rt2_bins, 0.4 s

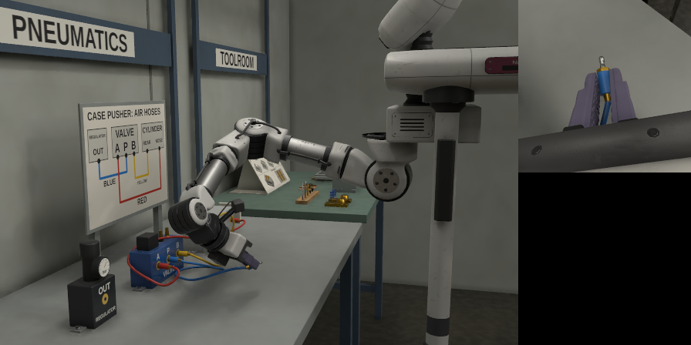R 534 204 78, -38 -68 -62, -88 48 0, 13. Base. Camera 131 1395 468, 30 -94 -14, -95 -30 -1

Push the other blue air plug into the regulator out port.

0 147 151 132 128 129 186 255 128 128 128
